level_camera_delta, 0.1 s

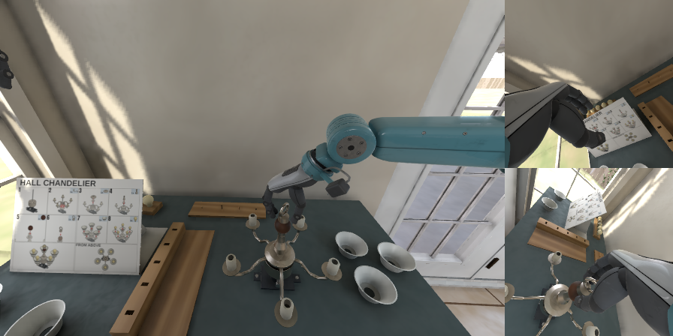R 75 287 307, 6 100 -4, -86 7 51, 36, tips 15 21 125, 22 72 125, 5 73 126. L -406 -2 274, 0 100 0, 18 0 -98, 50, tips 15 -14 125, 21 -79 125, 4 -80 126. Base. Head -11 27. Camera 547, 0 46 89, 100 0 0

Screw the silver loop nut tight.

R500501500500500500494t500506500i500496500m500496500 L500500500500500500501t500500500m500500500 B500500500
